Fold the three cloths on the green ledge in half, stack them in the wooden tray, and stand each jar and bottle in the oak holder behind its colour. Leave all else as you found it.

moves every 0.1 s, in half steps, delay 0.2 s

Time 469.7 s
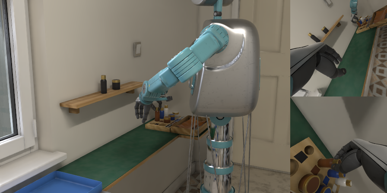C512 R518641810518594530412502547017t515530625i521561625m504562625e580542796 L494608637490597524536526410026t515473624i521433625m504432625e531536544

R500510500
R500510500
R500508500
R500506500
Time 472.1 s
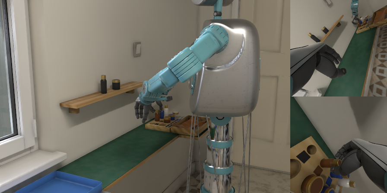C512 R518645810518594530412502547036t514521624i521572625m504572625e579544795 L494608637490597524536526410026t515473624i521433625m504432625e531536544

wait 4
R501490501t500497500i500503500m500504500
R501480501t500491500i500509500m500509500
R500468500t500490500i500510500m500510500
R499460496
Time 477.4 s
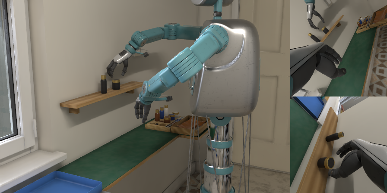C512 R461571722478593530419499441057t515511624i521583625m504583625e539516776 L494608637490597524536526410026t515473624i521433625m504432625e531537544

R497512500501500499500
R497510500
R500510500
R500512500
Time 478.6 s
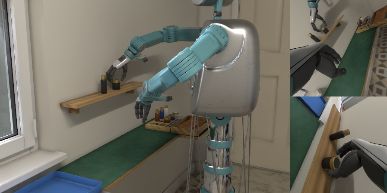C512 R460578722478593530419500441057t515511624i521583625m504583625e538520775 L494608637490597524536526410026t515473624i521433625m504432625e531537544

R500508500
hold
hold
R500500500
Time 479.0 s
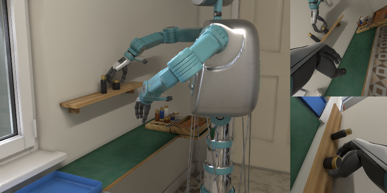C512 R460580722478593530419500441057t515511624i521583625m504583625e538521775 L494608637490597524536526410026t515473624i521433625m504432625e531537544

hold
Rt500504500i500497500m500497500
Rt500506500i500495500m500495500
Rm500495500
Rt500505500i500495500m500495500
Rt500504500i500495500m500495500
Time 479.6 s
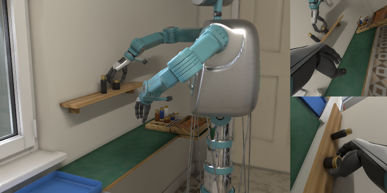C512 R460580722478593530419500441049t515515624i521579625m504579625e538521775 L494608637490597524536526410026t515473624i521433625m504432625e531537544

Rt500504500m500495500
Rt500504500i500496500m500495500
Rt500504500i500496500m500495500
Rt500499500i500496501m500500499
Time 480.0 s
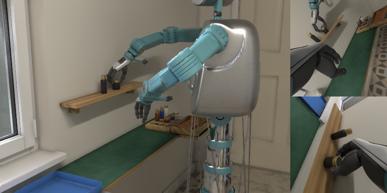C512 R460580722478593530419500441040t515519625i521573625m504574626e538521775 L494608637490597524536526410026t515473624i521433625m504432625e531537544

Rt500501499i500501500m500499499
Rt500506499i500499500m500498499
Rt500512498i500496499m500496500
hold
Ri499495499m500495499
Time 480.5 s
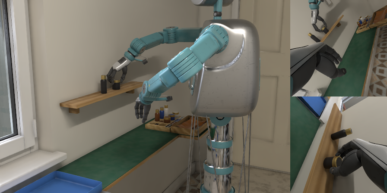C512 R460580722478593530419500441039t516519624i521573625m504573625e538521775 L494608637490597524536526410026t515473624i521433625m504432625e531537544

hold
hold
Ri500495499
hold
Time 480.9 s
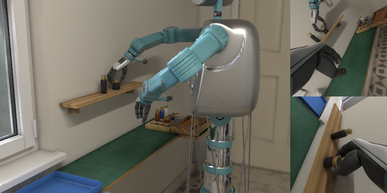C512 R460580722478593530419500441037t515520624i521572625m504573626e538521775 L494608637490597524536526410026t515473624i521433625m504432625e531537544

hold
R500492500
R503482500500498500500
R510474498
R520474494
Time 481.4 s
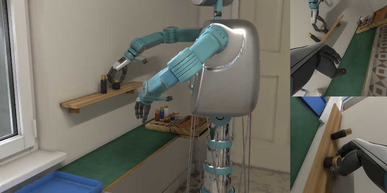C512 R460578722478593530420500440037t515520624i521572625m504573625e538520775 L494608637490597524536526410026t515473624i521433625m504432625e531537544

R537480485e509484508
R552488481t501511498i500494499m500495499e511488511
R565498479t501513498i500493499m500494499e516496515
R573508482e519504518
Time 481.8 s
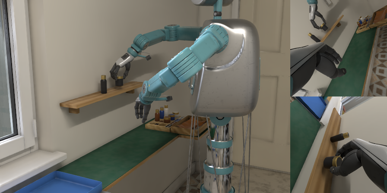C512 R467574719478593530420500440037t515520624i521572625m504573625e540517777 L494608637490597524536526410026t515473624i521433625m504432625e530536544

R576518485e519514518
R573532490i499493498e519520518
R559548502499502499500e519528515
R547560515499504499500e523536517
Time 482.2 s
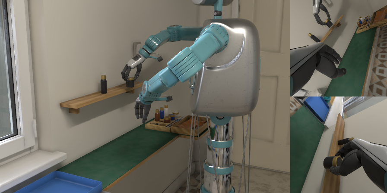C512 R483578716477593530420500440037t516520624i521571625m504573626e544520782 L494608637490597524536526410026t515473624i521433625m504432625e530536544

R537566528500506500500e526538517
R530566535500508500500
R529566539500508500500
R529564542501510499500
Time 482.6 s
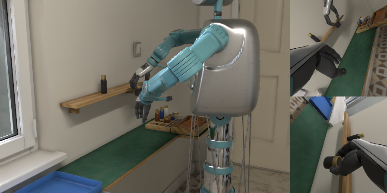C512 R492591721479593531417500444037t516520624i521571625m504573626e550528786 L494608637490597524536526410026t515473624i521433625m504432625e530536544

R530560546501512499500
R532556550500514500500
R533550555500518500500
R533544558500522500500
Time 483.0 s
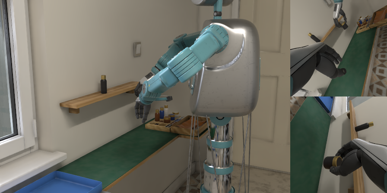C512 R498604731482593533413500451037t516520624i521571625m504573626e559535790 L494608637490597524536526410026t515473624i521433625m504432625e531536544

R532540559500526500500e538512515
R532538559500528500500t499513498e536510512
R529536559500530500500e534510511
R528534558500530500500
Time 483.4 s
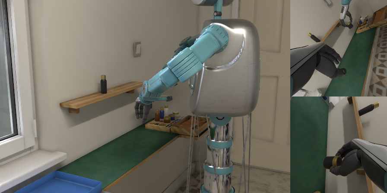C512 R505613744488593535405500468037t516520624i521571625m504573626e567538793 L494608637490597524536526410026t515473624i521433625m504432625e531536544

R526532556501528501500
R526532556503528500500
R525534555501528499500
R525536555500528500500
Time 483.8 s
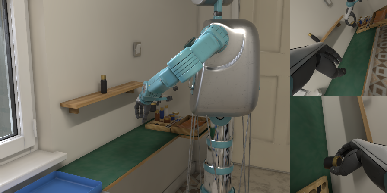C512 R511621756496593537401500489037t515520625i521571625m504573626e574541795 L494608637490597524536526410026t515473624i521433625m504432625e530536544

R522536552500528500500
R521534551500528500500e508506500
R519534549500530500500e506506500
R521536551500530500500e507510498
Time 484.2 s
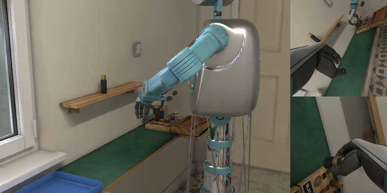C512 R517628768504593537400500510037t515520625i521571625m504573626e578543795 L494608637490597524536526410026t515473624i521433625m504432625e530536544

R522538552500528500500e507510498
R525542555500526500500
R523542551500524500500
R520540542500520500500
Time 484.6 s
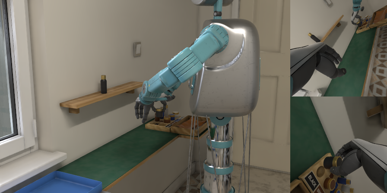C512 R522637779512593535405500531037t515520625i521571625m504573626e579545795 L494608637490597524536526410026t515473624i521433625m504432625e530536544

R513538530
R509536517501504499500
R504530507
R501522501
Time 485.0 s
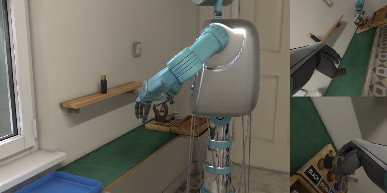C512 R525645786515593534408501539037t515520625i521571625m504573626e580548794 L494608637490597524536526410026t515473624i521433625m504432625e531536544

R500510500
hold
hold
R499500499
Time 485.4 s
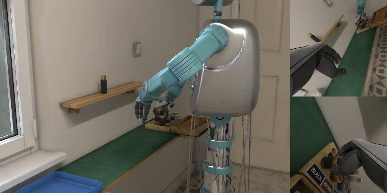C512 R525648786515593534408501540037t515520625i521571625m504573626e579550793 L494608637490597524536526410026t515473624i521433625m504432625e531536544

R500502497503500497500
R500504497504500496500
R500504497504500496500
R499504499
R499506499501500499500
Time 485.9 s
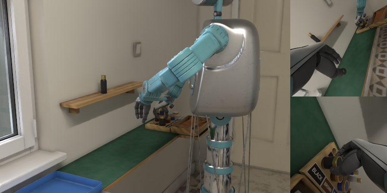C512 R525649786518591536408502540037t515520625i521571625m504573626e577551792 L494608637490597524536526410026t515473624i521433625m504432625e531536544

R501506499
R500506500t501513497m501494498
R500508500
R499510499
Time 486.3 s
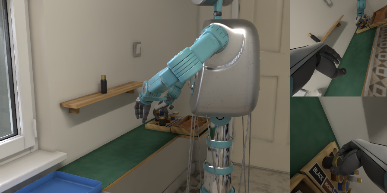C512 R525650785518591537408502540037t515520625i521571625m504573626e577552791 L494608637490597524536526410026t515473624i521433625m504432625e530536544

R500510500
R500510500
R500512500
R500512500e490504496
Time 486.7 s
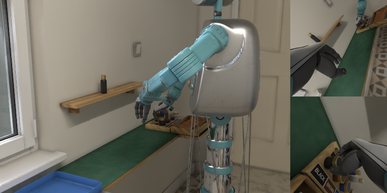C512 R525652785518591537408502540037t515520624i521571625m504573626e576553791 L494608637490597524536526410026t515473624i521433625m504432625e530536544

R500510500
R500508500
R500508500
R500506500
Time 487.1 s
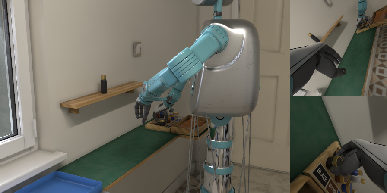C512 R525655785518591537408502540037t515520624i521571625m504573626e575554790 L494608637490597524536526410026t515473624i521433625m504432625e530536544

R501506499
R500500500
hold
hold
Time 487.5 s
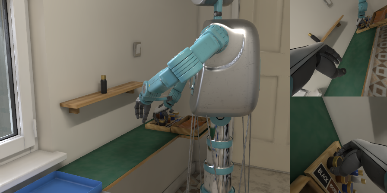C512 R525655785518591537408502540037t515520624i521571625m504572625e575555790 L494608637490597524536526410026t515473624i521433625m504432625e531536544

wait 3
Rt501510498i500496499m500496499
Rt500503500i500499500m500499500
Rt500499500i500501500m500501500
Rt500499500i500501500m500501500
Rt500498500i500502500m500502500
Rt500498500i500503500m500503500
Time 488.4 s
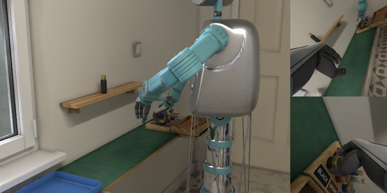C512 R525655785518591537408502540041t515517624i521572625m504574625e575555790 L494608637490597524536526410026t515473624i521433625m504432625e531536544

Rt500494500i500507500m500507500
Rt500494500i500508501m500508500
Rm500506500
Ri500504500
hold
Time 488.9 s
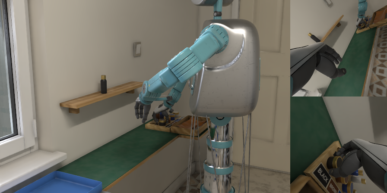C512 R525655785518591537408502540054t515512624i521580626m504582625e575555790 L494608637490597524536526410026t515473624i521433625m504432625e531536544

hold
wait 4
R501490499
R501478499
R500466500
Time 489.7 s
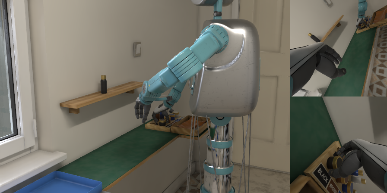C512 R525654785518591537408502540056t515511624i521582625m504582625e575554790 L494608637490597524536526410026t515473624i521433625m504432625e531536544

R499456499
R493446487499496501500
R488444472497492503500
R477444452497486503500
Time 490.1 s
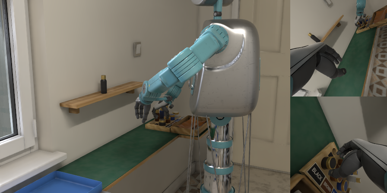C512 R525645784517591537408502538056t515511624i521582625m504582625e578549793 L494608637490597524536526410026t515473624i521433625m504432625e531536544

R471448435497480503500e486484503
R466448426497476503500e479488499
R468448427499474504500e477490497
R469450428500470503500
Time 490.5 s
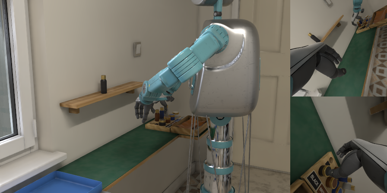C512 R519634772510593537403500526056t515511624i521582625m504582625e576546794 L494608637490597524536526410026t515473624i521433625m504432625e531536544

R471452430500466500500
R471454433499466499500
R471456435500466500500
R471456433500466500500
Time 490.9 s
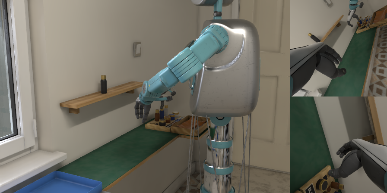C512 R512623757500593538400499502056t515511624i521582625m504582625e571544793 L494608637490597524536526410026t515473624i521433625m504432625e531536544

R468454430500468500500e460484489
R465450430499470499500e453480485
R464450428499472499500e450480482
R464450428500472500500
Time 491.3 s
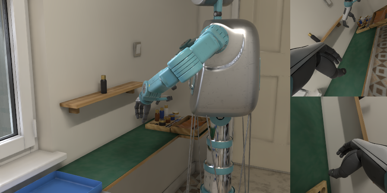C512 R505613742491593537402500478056t515511624i521582625m504582625e563541791 L494608637490597524536526410026t515473624i521433625m504432625e531536544

R462450427500472500500
R461450428500474500500
R459450430500476500500
R458448431500478500500e446470464
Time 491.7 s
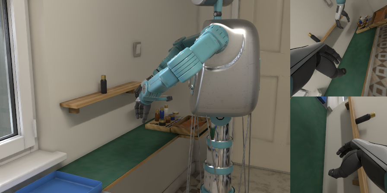C512 R497603726485593534409500459056t515511624i521582625m504582625e552537786 L494608637490597524536526410026t515473624i521433625m504432625e531536544

R458448431500482500500e444468460
R455444434500488500500e446468456
R455442437500492500500e450468454
R458436440e453464451
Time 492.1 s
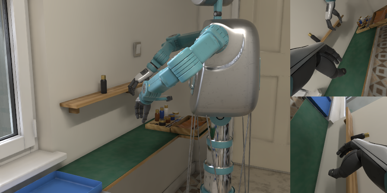C512 R488591711480593532415500447056t515511624i521582625m504582625e541531777 L494608637490597524536526410026t515473624i521433625m504432625e530536544

R460436441499500501500
R460432444
R460430447500502500500
R454430453500504500500
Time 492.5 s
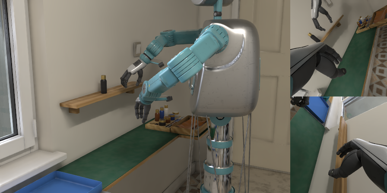C512 R479577699480593532416500446056t515511624i521582625m504582625e531524766 L494608637490597524536526410026t515473624i521433625m504432625e531536544

R449430461
R437436478
R428446494e488468469
R425464505
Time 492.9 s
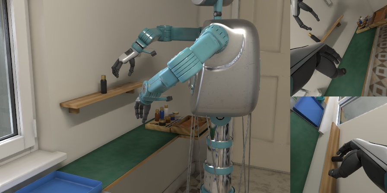C512 R468563691481593532415500448056t515511624i521582625m504582625e526516756 L494608637490597524536526410026t515473624i521433625m504432625e530536544

R429482512
R441500515
R454510516
R466512512
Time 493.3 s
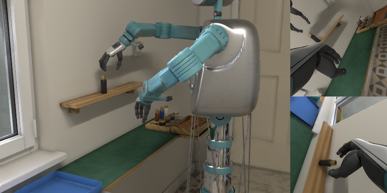C512 R453558692481593532415500448056t515511624i521582625m504582625e524514750 L494608637490597524536526410026t515473624i521433625m504432625e531536544

R477512509
R489508506
hold
hold
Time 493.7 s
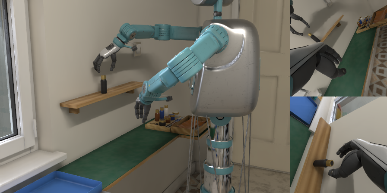C512 R447560694480593532415500448056t515511624i521582625m504582625e523516749 L494608637490597524536526410026t515473624i521433625m504432625e531536544

hold
Rt500504500i500497500m500497500
R500502500t500506500i500495500m500495500
R499506499m500495500
R497510500t500505500i500495500m500495500
R497510500500502500500t500504500i500496500m500495500
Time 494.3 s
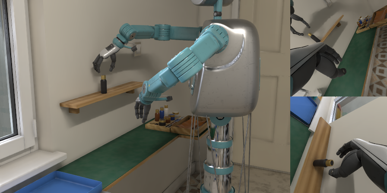C512 R447561695480593532415500448049t515515624i521579625m504579626e523516749 L494608637490597524536526410026t515473624i521433625m504432625e530536544

R497510500i500498500m500499500
R499512501t500507499i500495500m500497499
R499512501t500501500i500500501m500499500
R499512501t500505499i500497499m500497499
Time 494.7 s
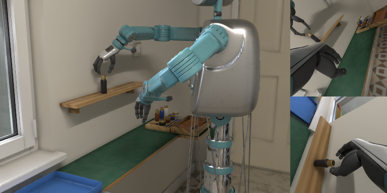C512 R447563695481593532414500449041t515519624i521575625m504575625e523518748 L494608637490597524536526410026t515473624i521433625m504432625e531536544

R497512500t500498500i500501500m500500501
R499512499
R499512499
R499512501
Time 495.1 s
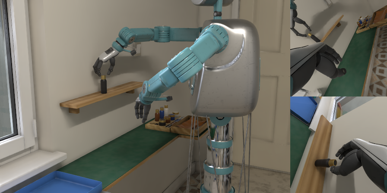C512 R446566695480593532414500448036t515522624i521573625m504573625e523519748 L494608637490597524536526410026t515473624i521433625m504432625e531536544

R499512501m500500499
R499512501
R500510500
R500508500
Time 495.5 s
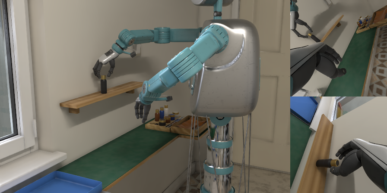C512 R446568695480593532414500449038t515520624i521574625m504574625e523521748 L494608637490597524536526410026t515473624i521433625m504432625e531536544

hold
hold
R500500500
hold
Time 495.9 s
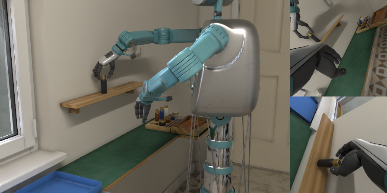C512 R446569695480593532414500449038t515520624i521574625m504574625e523521748 L494608637490597524536526410026t515473624i521433625m504432625e531536544

Ri500499500
Rt500504500i500495500m500496500
hold
Ri500495500m500496500
Rt500503500i500495500m500496500
Rt500503500i500495500m500496500
Ri500495500m500496500
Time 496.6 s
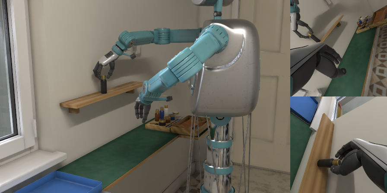C512 R446569695480593532414500449029t515524624i521568625m504569625e523521748 L494608637490597524536526410026t515473624i521433625m504432625e531536544

Rt500503500i500495500m500496500
Rt500503500i500495500m500496500
Rt500503500i500495500m500496500
Rt500504500i500495500m500496500
